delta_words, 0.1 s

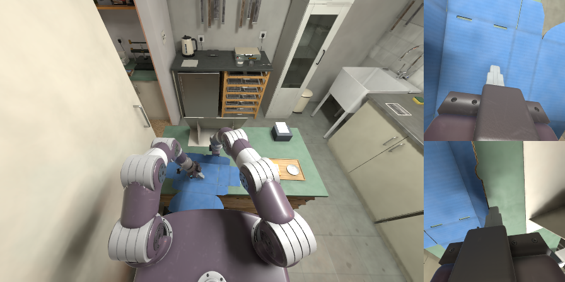R 32 858 562, 2 98 21, 11 -21 97, 0. L -66 901 411, 47 88 -8, -12 -2 -99, 0. Base. Head 0 52. Camera 1791, 0 79 62, 100 0 0

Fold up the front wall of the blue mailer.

R left 1 up 4 near 21 tipnear 1 L right 1 down 4 away 1 tipaway 0 B500500500
